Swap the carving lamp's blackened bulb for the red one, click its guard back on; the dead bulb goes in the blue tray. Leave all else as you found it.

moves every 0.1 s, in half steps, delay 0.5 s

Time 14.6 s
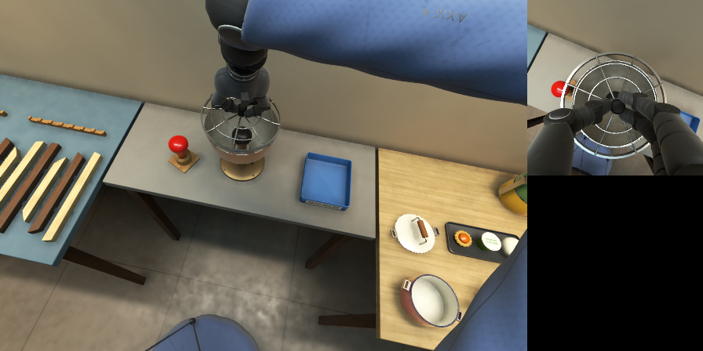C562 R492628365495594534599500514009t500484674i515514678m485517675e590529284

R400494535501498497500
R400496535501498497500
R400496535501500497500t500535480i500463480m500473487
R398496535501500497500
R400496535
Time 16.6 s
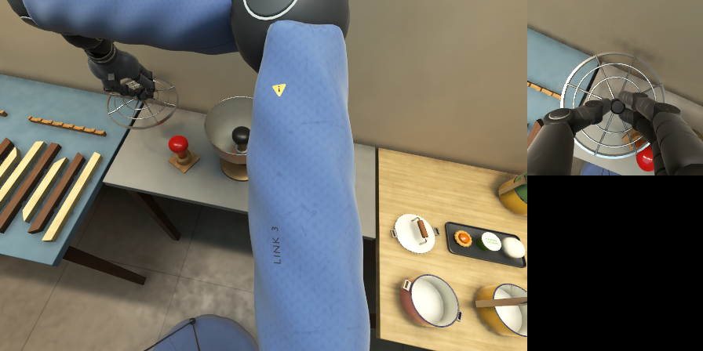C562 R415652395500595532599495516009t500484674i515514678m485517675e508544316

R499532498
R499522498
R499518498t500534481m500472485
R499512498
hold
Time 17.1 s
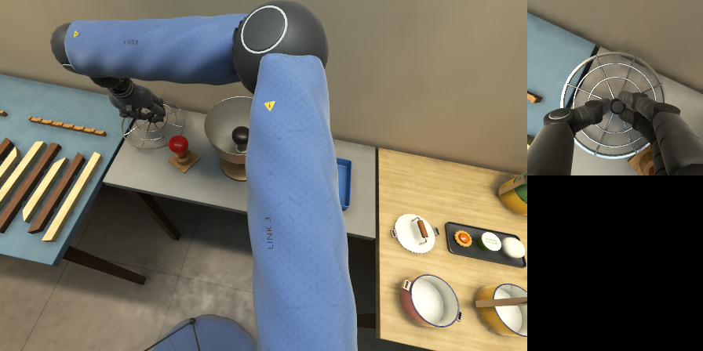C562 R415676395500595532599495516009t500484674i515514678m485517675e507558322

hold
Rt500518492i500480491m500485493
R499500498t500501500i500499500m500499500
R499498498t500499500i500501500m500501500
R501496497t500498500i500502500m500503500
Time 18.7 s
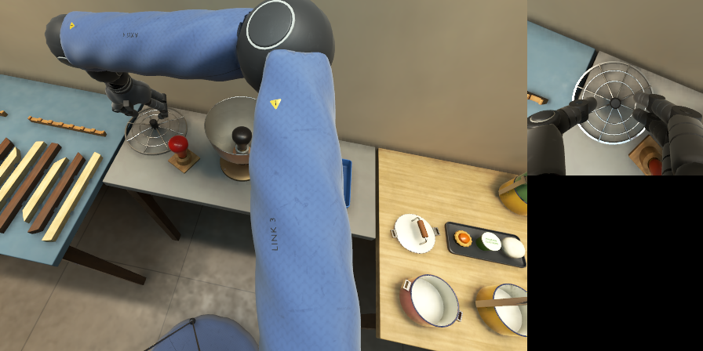C562 R416668395499595531600498509064t500456676i515542678m485544678e509554321

R548430481491600524500
R562448477491596522500e549488496
R569466474491594518500e554478490
R573480473491592516500e559478488
R572490471491592516500e566486488
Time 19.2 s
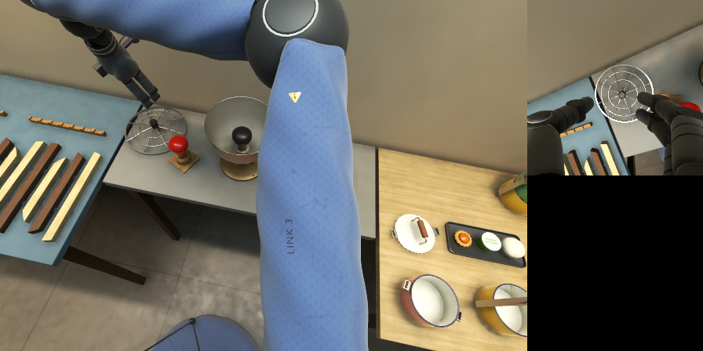C562 R417644394499597526572519433069t500454676i515545678m485546678e512550320

R573496473493590515500e565488486
R571498473494586513500e559474480
R569498474491586511500e552460472
R567496473491586511500e552476478
R567498473493584509500e554484479
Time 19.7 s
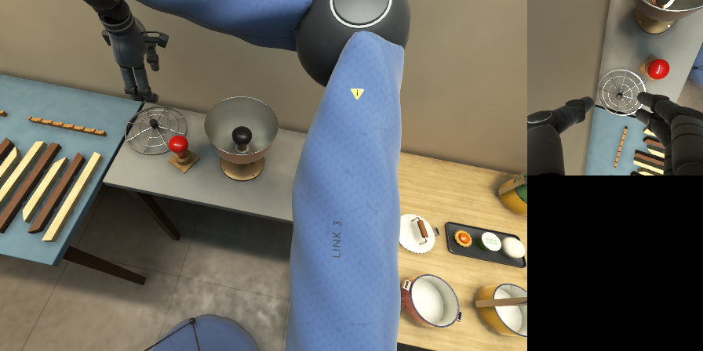C562 R434631388500598519486519403070t500453676i515545678m485546678e527545317

R569500474493586509500e555490481
R569498474493588509500e557492480
R569498474494588506500e554492477
R569496472493590505500e554496479
R569498472491590505500e550490474
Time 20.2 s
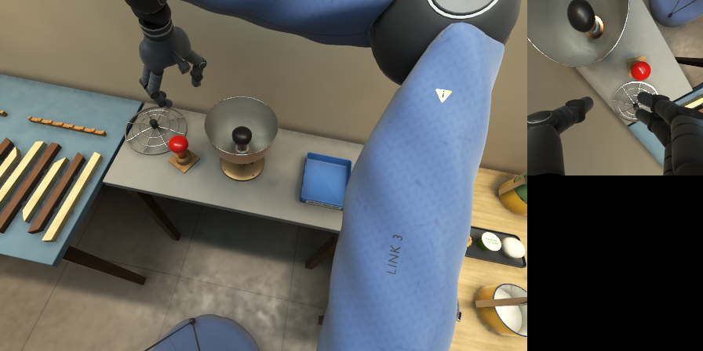C562 R454631380500599513416507446070t500453676i515545678m485546678e545538311

R571498473493590505500e551486470
R569502472492592503500e549488470
R559514475494596502500e543508485
R545528482496594499500e540530499
R525530492496582499500e516510499
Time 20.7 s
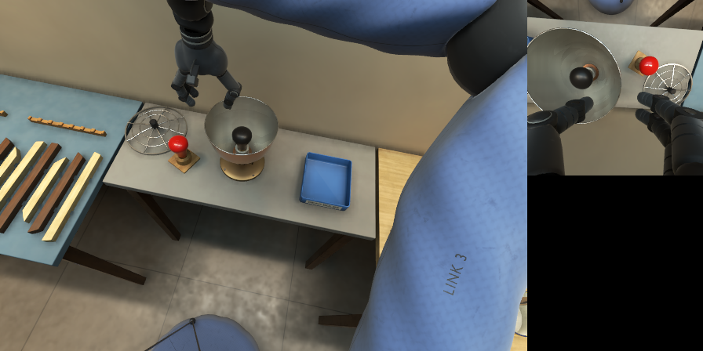C562 R474631373500600507404498528070t500453676i515545678m485546678e561534304

R507524495498564501500e492474488
R498512494500536500500e488474489
hold
hold
R498498501500500500500
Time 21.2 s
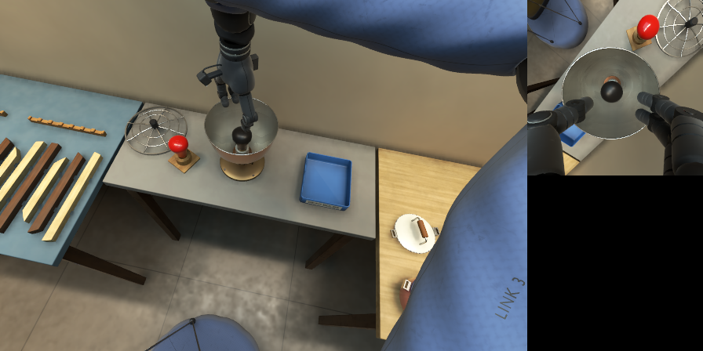C562 R491635367500600501462499592070t500453676i515545678m485546678e575534297

hold
R497498499t500502500i500498500m500498500
R497510499t500506500i500496500m500496500e496496499
R497526499t500502500i500498500m500498500e495502504
R499542498t500508499i500494499m500494499e502520512
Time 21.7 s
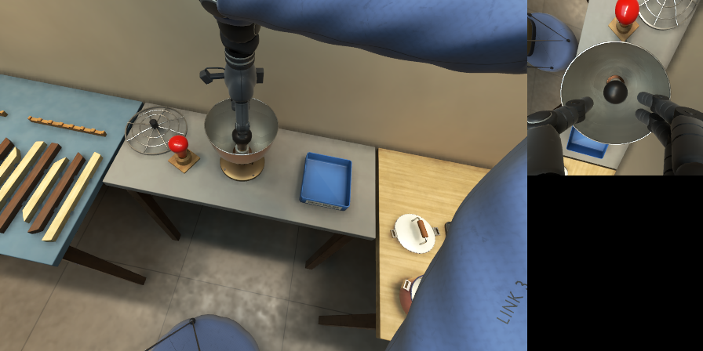C562 R493638366500600500491500600070t500453676i515545678m485546678e574530295

R499554498500502500500t500498500i500501500m500501500e508534518
R500552500502518499500m500501500e509538520
R499540498502534499500e511538519
R497522497500530500500e509528514
R497510499500520500500e505516507
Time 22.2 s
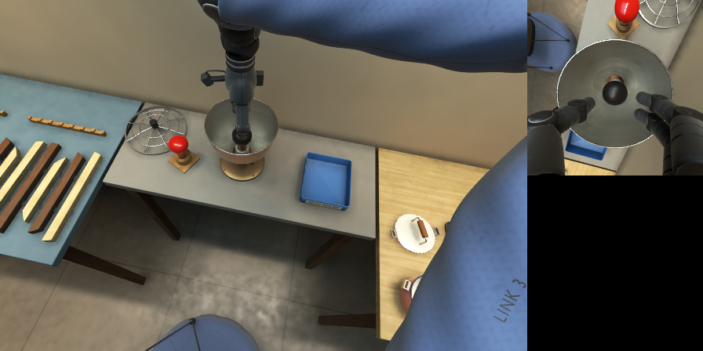C562 R493641366500600500491500600064t500457676i515543678m485543678e573529296

R497504499500514500500
R497504499500510500500
R497504499502510499500
R493506498502510499500e514540516
R491504499500510500500e530590532
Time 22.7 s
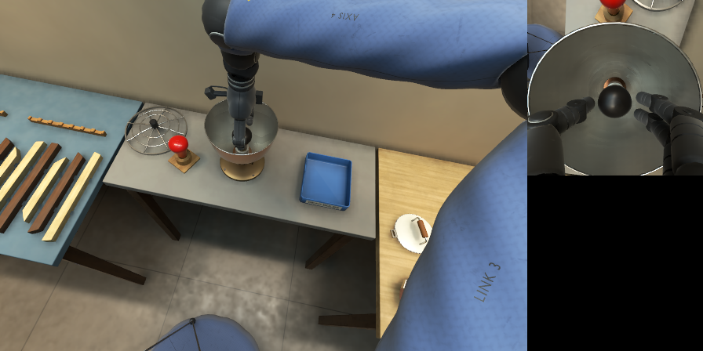C562 R493654366500600500510500600066t500455676i515543678m485543678e575537300

R498504501500512500500e540622537
R506502500500508500500e526592527
hold
hold
hold
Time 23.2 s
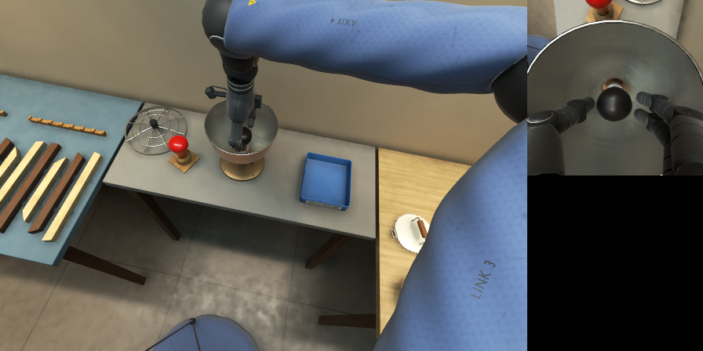C562 R492656366500600501521499598066t500455676i515543678m485543678e576542302

Rt500502500i500498500m500498500
Rt500505500i500495500m500495500
hold
Rt500505500i500495500m500495500
Rt500499500i500495500m500496500
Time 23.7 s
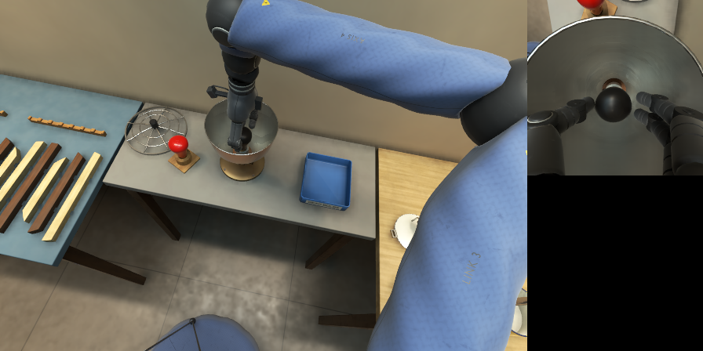C562 R493656367500600500526500596066t500455676i515544678m485543678e582559307

Rt500499500i500495500m500496500
R497498499i500495500m500496500
Ri500495500m500496500
Ri500495500m500496500
Ri500499500m500496500
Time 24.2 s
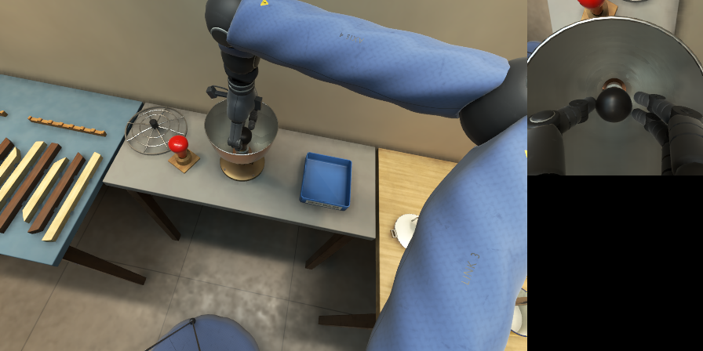C562 R493656367500600500526500596058t500459676i515539678m485539678e582559307

Rm500496500
Rt500502500i500498500m500499500
Rt500509499i500492499m500495499
Rt500516497i500487497m500489497
Rt500518496i500485496m500486496
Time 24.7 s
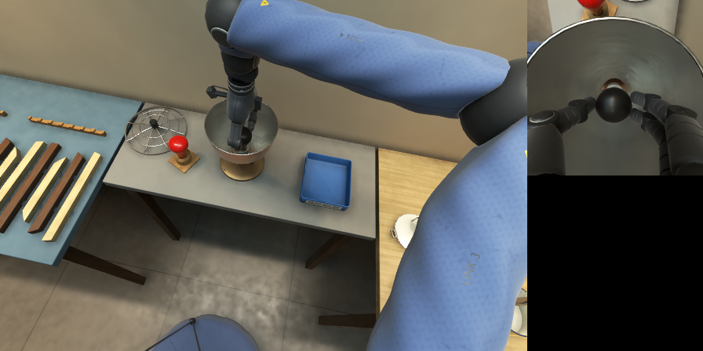C562 R493656367500600500526500596053t500457677i515533678m485533678e582559307

R497498497500490500500e497490497
R497498497500476500500t500518496i500484496m500486497e494482496
R497496497500448500500
R499496496500420500500
R499498498499406498500e494482496
R499498498499404498500
R499498496500406500500e494480494
R499498498498404501500
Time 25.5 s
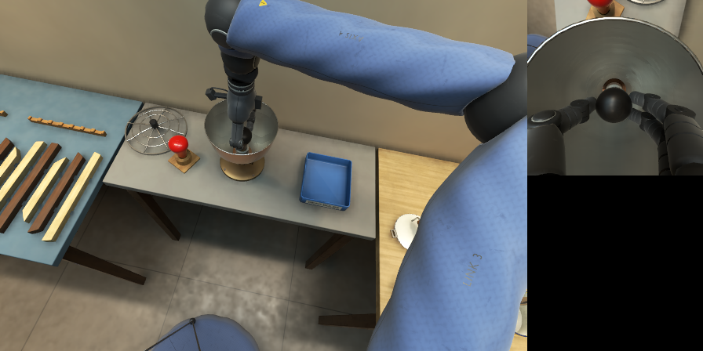C562 R493656367500600500513500599048t500460676i515532678m485531678e581556306

R501498497499404498500
R501498497499404498500e490478495
R501498497499406498500
R501498497499406498500
R502498499499406498500e487476494
